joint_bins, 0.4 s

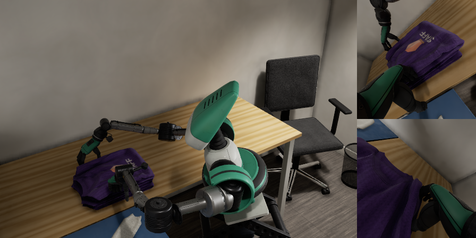R joints 75 39 -36 68 64 -72 -17, 706 -288 75, 3 0 -100, 88 48 3, 70, tips 15 4 125, 21 89 125, 4 89 125, -13 90 122, -27 88 110. L joints 114 30 -99 101 90 -50 10, 524 -44 73, -1 5 -100, -47 88 5, 70, tips 15 -4 125, 21 -89 125, 4 -89 125, -12 -91 121, -27 -91 108. Torso joints 145. Base. Camera 298 1257 1209, -3 -86 -50, -100 6 -4

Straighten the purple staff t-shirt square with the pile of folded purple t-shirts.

128 128 128 127 128 128 127 188 128 127 127 129 129 128 128 128 128 128 128 128 128 128 128 128 128 128 128 128 128 128 198 128 128 128 128 127 128 128 128 128 127 129 129 128 128 128 128 128 128 128
